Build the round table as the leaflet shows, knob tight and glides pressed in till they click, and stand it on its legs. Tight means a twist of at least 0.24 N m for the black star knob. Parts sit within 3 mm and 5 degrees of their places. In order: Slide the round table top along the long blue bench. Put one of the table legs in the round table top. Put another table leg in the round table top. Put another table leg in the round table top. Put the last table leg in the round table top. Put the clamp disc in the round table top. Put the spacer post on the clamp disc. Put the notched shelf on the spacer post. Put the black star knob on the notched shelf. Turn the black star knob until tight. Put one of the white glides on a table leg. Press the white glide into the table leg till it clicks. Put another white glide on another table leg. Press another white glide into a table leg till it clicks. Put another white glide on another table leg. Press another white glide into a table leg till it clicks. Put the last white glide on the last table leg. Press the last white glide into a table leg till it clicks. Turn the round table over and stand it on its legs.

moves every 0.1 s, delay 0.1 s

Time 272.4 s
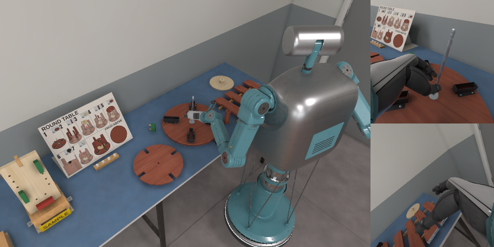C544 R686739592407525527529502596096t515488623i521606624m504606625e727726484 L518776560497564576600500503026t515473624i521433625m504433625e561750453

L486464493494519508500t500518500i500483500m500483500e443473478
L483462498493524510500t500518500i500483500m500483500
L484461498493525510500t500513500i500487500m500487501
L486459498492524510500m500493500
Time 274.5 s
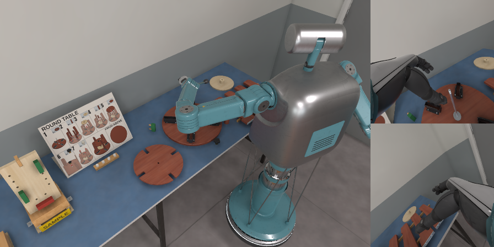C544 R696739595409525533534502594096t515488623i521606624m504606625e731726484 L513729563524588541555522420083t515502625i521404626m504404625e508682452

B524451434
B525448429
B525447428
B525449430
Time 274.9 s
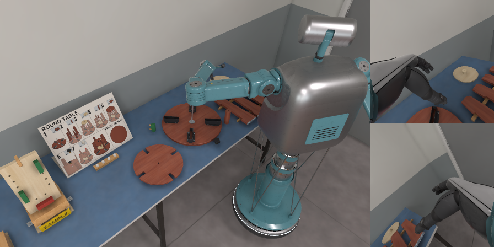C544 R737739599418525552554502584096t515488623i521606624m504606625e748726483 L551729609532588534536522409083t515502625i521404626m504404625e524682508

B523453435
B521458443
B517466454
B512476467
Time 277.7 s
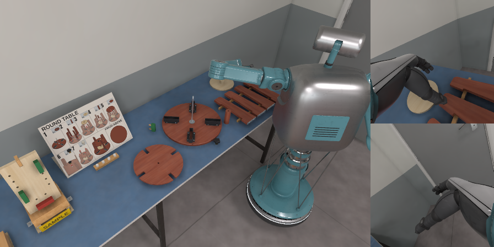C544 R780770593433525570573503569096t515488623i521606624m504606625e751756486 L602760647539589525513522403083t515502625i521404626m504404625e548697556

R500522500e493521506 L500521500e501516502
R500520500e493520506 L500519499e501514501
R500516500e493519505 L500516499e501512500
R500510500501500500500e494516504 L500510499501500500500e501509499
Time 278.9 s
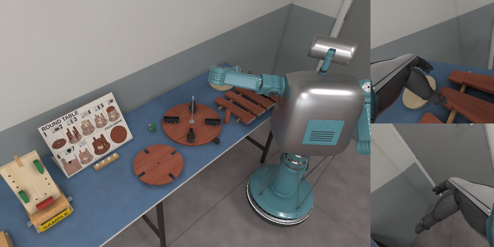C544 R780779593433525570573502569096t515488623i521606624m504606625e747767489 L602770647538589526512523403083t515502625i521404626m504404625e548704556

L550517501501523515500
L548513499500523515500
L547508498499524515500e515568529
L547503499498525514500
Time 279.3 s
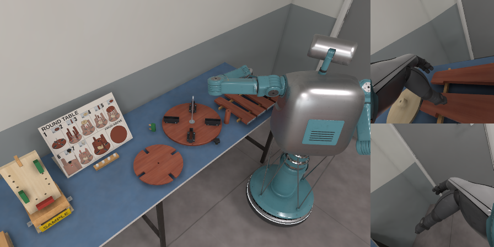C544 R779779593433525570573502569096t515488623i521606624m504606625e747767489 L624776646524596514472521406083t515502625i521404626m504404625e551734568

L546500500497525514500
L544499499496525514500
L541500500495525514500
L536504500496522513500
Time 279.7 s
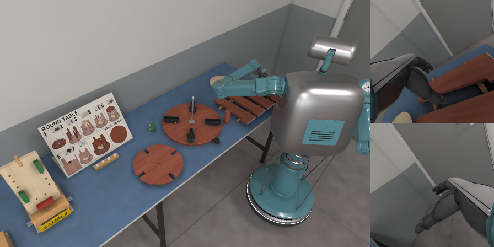C544 R780780593433525570573502569096t515488623i521606624m504606625e747767489 L642776646508600503437507422083t515502625i521404626m504404625e564748588

L523518500497514509500
L510529500499506504500
L501523500
L500509500
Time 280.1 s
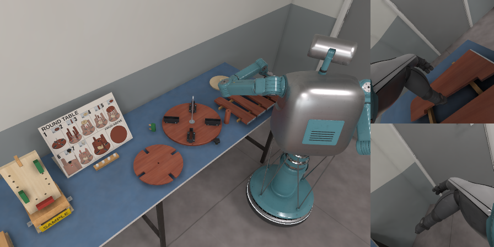C544 R780780593433525570573502569096t515488623i521606624m504606625e747767489 L648785645500600500427500431083t515502625i521404626m504404625e570753593

hold
hold
L500510500
L500519501
L500519500
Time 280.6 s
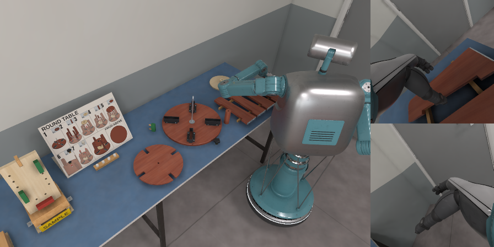C544 R780780593433525570573502569096t515488623i521606624m504606625e747767489 L648788646500600500427500431083t515502625i521404626m504404625e570754592

L500515500t500499500i500502500m500503500
L500512500t500493500i500507500m500508500
L500511500t500489500i500511500m500512500
L500507500t500490500i500510500m500512500
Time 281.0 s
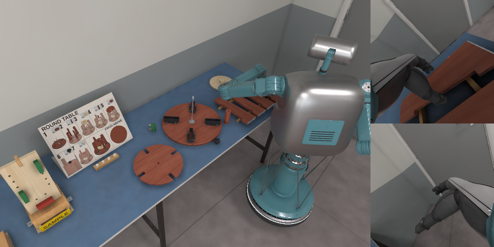C544 R780780593433525570573502569096t515488623i521606624m504606625e747767489 L648794646500600500427500431073t515498625i521409626m504410625e570756590

Lt500490500i500510500m500512500
Lt500498500i500502500m500501500
Lt501485499i499508499m500504499
Lt502472496i499515498m500507498
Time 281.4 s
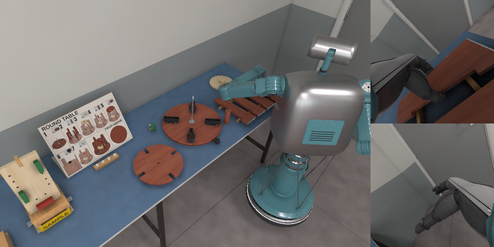C544 R780780593433525570573502569096t515488623i521606624m504606625e747767489 L648795646500600500427500431061t515492625i521416625m504416625e570757590

L500500500t502468495i499519498m500510498
L500497500t502467494i500521497m500513497
L500489500i500522497
L498475500
L488469497499497501500m500513498
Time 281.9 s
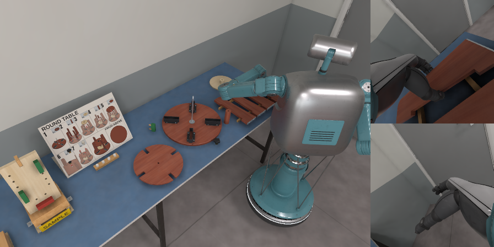C544 R780780593433525570573502569096t515488623i521606624m504606625e747767489 L648791645500600500427500431060t515491625i521416625m504416625e570755591

L472470491497494503500
R500500500 L458476487496491505500
L451481484496490506500
L449485483496489507500
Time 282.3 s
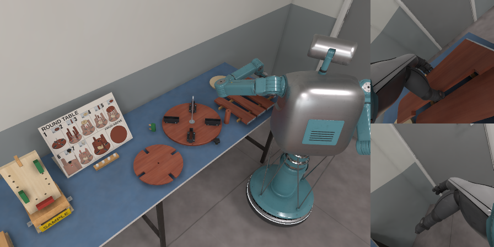C544 R780780593433525570573502569096t515488623i521606624m504606625e747767489 L635781641495600496434494425060t515491625i521416625m504416625e563748588

L449487482495489508500
L449488482494488509500
L449489482494488509500
L449489482495488509500
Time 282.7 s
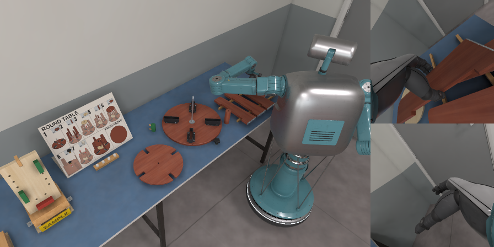C544 R780780593433525570573502569096t515488623i521606624m504606625e747767489 L613776634485598488449482416060t515491625i521416625m504416625e553734576

L449490481495487510500
L449490481494487511500
L449490481493487512500
L449489481493486512500
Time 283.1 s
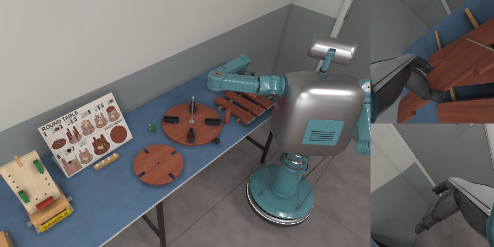C544 R780780593433525570573502569096t515488623i521606624m504606625e747767489 L589771624473593475472467410060t515491625i521416625m504416625e548712560

L450489480493486512500e502474479
L450488480493486513500
L450488481493486514500
L450488480492486514500
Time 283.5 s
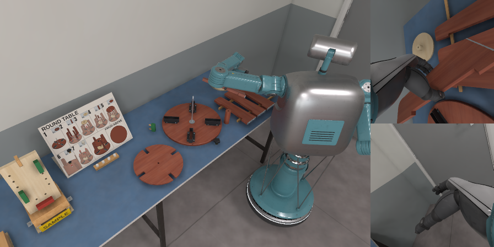C544 R780780593433525570573502569096t515488623i521606624m504606625e747767489 L570767617465585462494457410060t515491625i521416625m504416625e548704553

L450488480492486514500
L450487481492486515500
L450486481491485515500
L450486481491485515500
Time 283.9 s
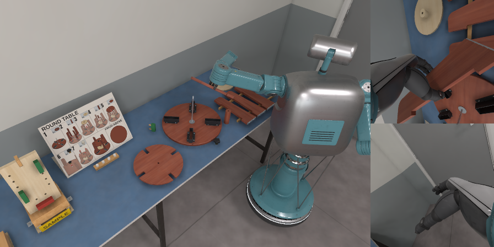C544 R780780593433525570573502569096t515488623i521606624m504606625e747767489 L549761607459572444522448417060t515491625i521416625m504416625e550697548

L450486482491485516500
L450486482490485517500
L449486481490485517500
L449487480490484517500
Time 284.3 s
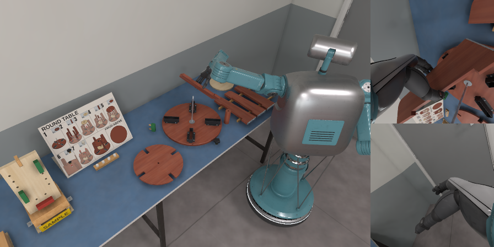C544 R780780593433525570573503569096t515488623i521606624m504606625e747767489 L525754598460551424555447435060t515491625i521416625m504416625e551693550

L449488479490484518500e497509512
L449491478489484519500
L449492476488484520500
L450494474488484521500
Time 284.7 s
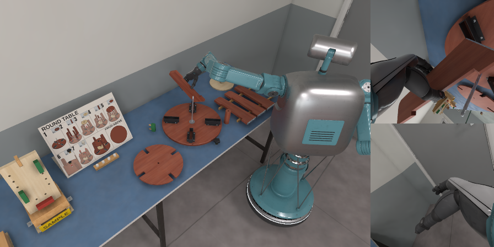C544 R780780593433525570573502569096t515488623i521606624m504606625e747767489 L504749587470529409581457460060t515491625i521416625m504416625e550698555

L452496471488484522500
L455500467488484522500t500468494m501513498
L460503464488485522500
L470511468490488518500
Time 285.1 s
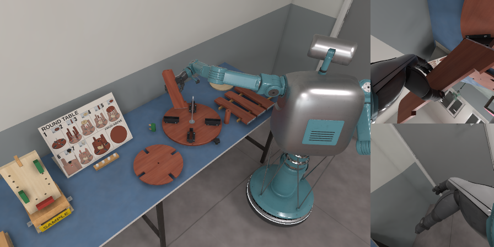C544 R780780593433525570573502569096t515488623i521606624m504606625e747767489 L486747574488506401597480487060t515491625i522416625m505416625e548710561

L483523479494493511500
L493525491497497505500
L498515498
hold
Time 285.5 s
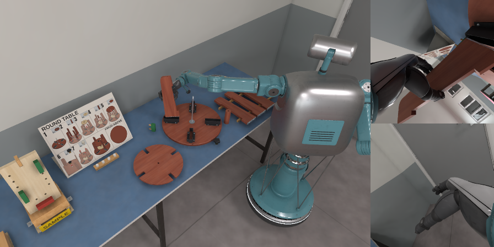C544 R780780593433525570573502569096t515488623i521606624m504606625e747767489 L481754568495500400599490495060t515491625i522416625m505416625e548722562

hold
hold
L499501501
L498502501
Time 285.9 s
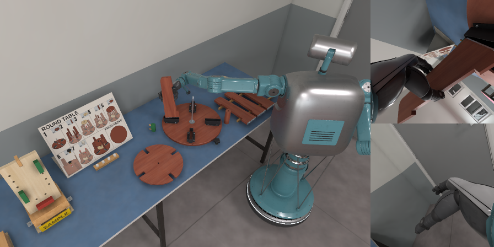C544 R780780593433525570573502569096t515488623i521606624m504606625e747767489 L481754568495500400599490495060t515491625i522416625m505416625e548723563

L498504500
L499505500
L499505500
L498504501499501500500
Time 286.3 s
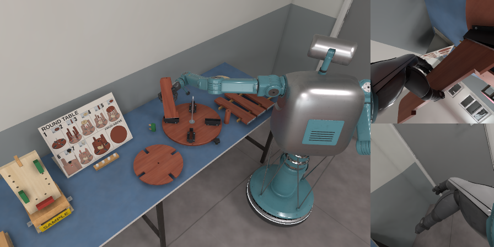C544 R780780593433525570573502569096t515488623i521606624m504606625e747767489 L481756568495500400599490495060t515491625i522416625m505416625e548725563

L497502501
L497502501499501501500
L497502501
L498502501500501502500
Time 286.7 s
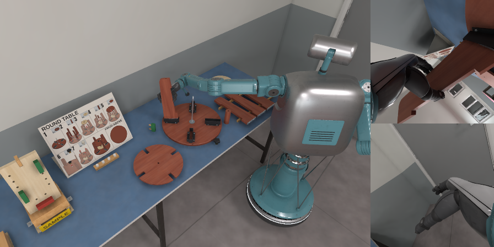C544 R780780593433525570573502569096t515488623i521606624m504606625e747767489 L479758569493498400599491494060t514491625i522416625m505416625e549729564

L500502500500501502500
L503503500500501503500
L504503500500500503500t503467494
L504503500500500503500
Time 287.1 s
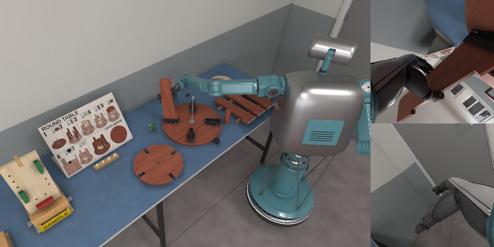C544 R780780593433525570573502569096t515488623i521606624m504606625e747767489 L480759569493498400600494493060t513491624i522416625m505416625e549729564

L504503499500500503500
L504503499501500503500
L504503500501500503500
L504503500500499503500
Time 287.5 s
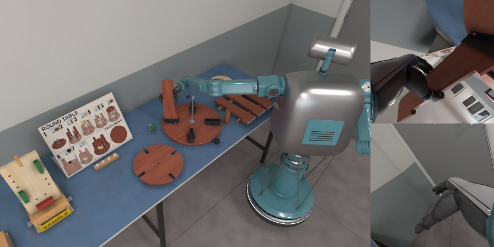C544 R780780593433525570573502569096t515488623i521606624m504606625e747767489 L481760568492499400600498492060t514491624i522416625m505416625e549729563

L505504500500499503500t504467494
L504504500500500503500
L503503499
L502504499500500502500
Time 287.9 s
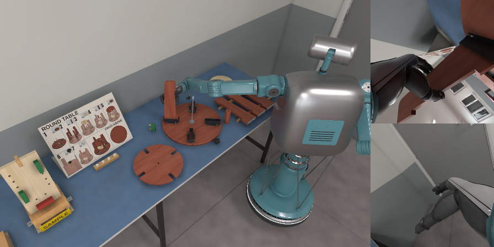C544 R780780593433525570573502569096t515488623i521606624m504606625e747767489 L483762568493498400600502493060t515491625i522416625m505416625e549730563

L502504500
L501505501
hold
hold
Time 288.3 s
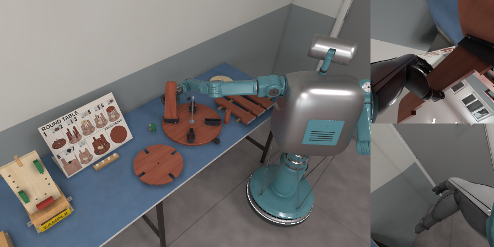C544 R780780593433525570573503569096t515488623i521606624m504606625e747767489 L484763568493498400600503493060t514491625i521416625m505416625e549732563

hold
L500500500500500500500
hold
hold
hold
L500500500
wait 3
Lt503476497i499515498m500509498
Lt501493500i500504500m500503500
Lt500501500i500499500m500499500
Lt500501500i500499500m500499500
Lt500501500i500498500m500498500
Lt500502500i500498500m500498500
Lt500506500i500494500m500494500
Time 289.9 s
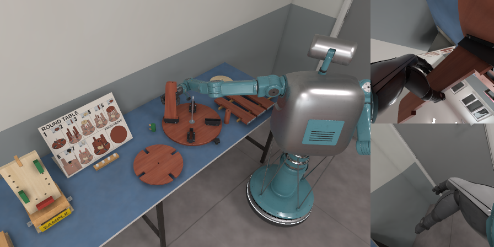C544 R780780593433525570573502569096t515488623i521606624m504606625e747767489 L484763568493498400600503493065t515494625i522414625m505414626e549731563

Lt500510500i500490500m500490500
Lt500507500i500492500
hold
R500500500500498498500t500503501i500497501m500497500 L500500501
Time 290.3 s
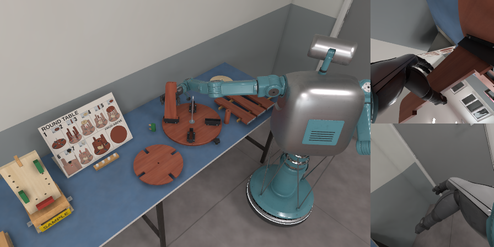C544 R780780593433525570573502569096t515488623i521606624m504606625e747767489 L484763568493498400600503493084t515503625i522404625m505405626e549731563

R501502502499491490500t500508501i500492501m500491500e524493497 L500502506t500499500m499500500
R503503504499485482500t500504501i500498501m500499500 L500503513
R504504504499481478500t500515503i500491502m500494500 L500503525502501499500
R504504504498480477500t500504500i500496500 L499502534505502498500
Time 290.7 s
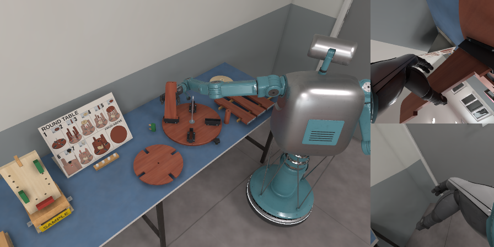C544 R780781594429537559561492579092t515494624i521602626m504602625e758766490 L484764572493499400600503493083t515502625i522404625m504404626e551737567

R503505504498480477500i500499499 L494502536513506497500
R504505503499480477500i500506498m500498500 L491501533521509495500
R504505502499480477500e534492510 L492499531526510494500
R504504502499480478500i500505498 L498497532527509494500
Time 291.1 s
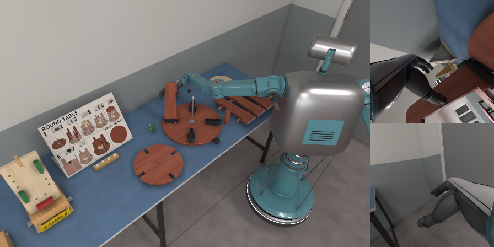C544 R782784594431562537530478593082t515498625i521594627m504596625e773764494 L481765587486522403599500485083t515502625i522404625m504404626e552736572

R505505502499480478500i500505498 L506494534528508494500
R505505502500480478500t500510501i500503499m500496500 L513492536528508493500
R505506501500480478500t500520501i500496501m500493500 L522488538528506493500
R505506501499479478500t500498500i500505498m500501500 L528486539527505493500
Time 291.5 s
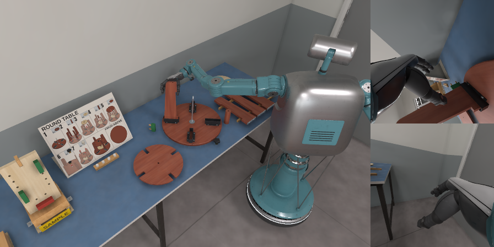C544 R784786594444580521499474597080t515500625i521594627m504595625e782761498 L483765600479555419597499474083t515502625i522404625m504404626e550731569

R506506501499479478500 L533484537526503493500
R506506501499479479500t500488499m500504500 L536483535524502493500e497483491
R506506500499479479500 L538482533522502493500
R506506500499479479500 L540482531521501493500
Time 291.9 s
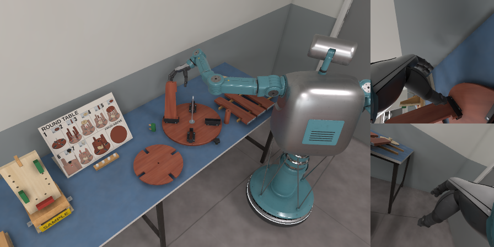C544 R787790594468595506463481591080t515500625i520595627m504596625e792756504 L496759617481582446595501469083t515502625i522404625m504404626e549725565

R507507500500479479500i501505498 L541482529521501493500
R507506500500481481500t500508501i500503499m500497500 L542482527520501493500
R504503500500488488500t500516501i500498500m500494500 L543482524519500492500
R501501500t501521500i500494501m500493500 L543481523519500492500
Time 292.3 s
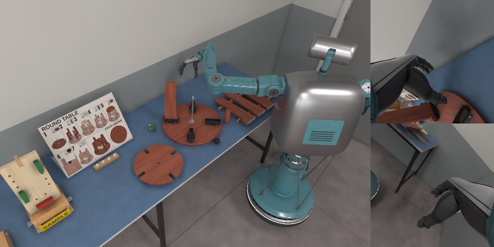C544 R792793594499600500432499574077t515502625i521594627m504594625e800751509 L516751632490597476594502466083t515502625i522404625m504404626e548724564

Rt500492499i501509498m500503500 L544481521520501492500e501506502
Ri501510497 L545481519520501493500e500502499
L547481517520501492500e500501499
Ri500500499 L547481516520501492500e501506501
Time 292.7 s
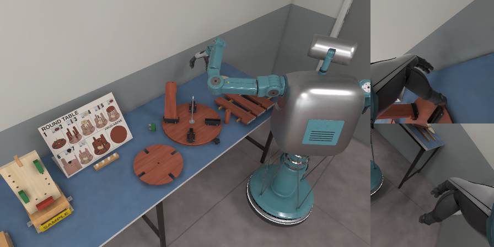C544 R792793594500600500431500573080t515501625i521598626m504595625e800751509 L535743641500600505594502466083t515502625i522404625m504404626e549726564

Rt500501500i500501500m500499500 L547481514521501491500e502512503
Rt500509501i500497501m500497500 L547481512522501491500e502510502
Rt500515501i499493502m500495500 L548481511522502490500e501509500
Rt500497499i500500499m500502500 L548480509522503490500e502511502
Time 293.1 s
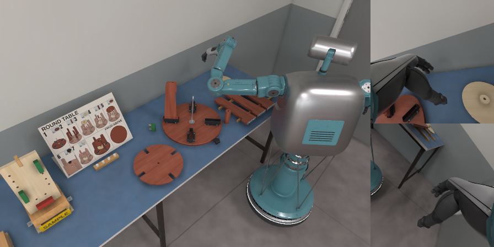C544 R792793594500600500431500573077t515503625i521597626m504594625e800751509 L555734648511593535594502465083t515502625i522404625m504404626e549730565

Ri500501499 L548481507523503490500
Rt500490499 L543482506521503490500
Rm500501500 L526489503513502493500
L509496502
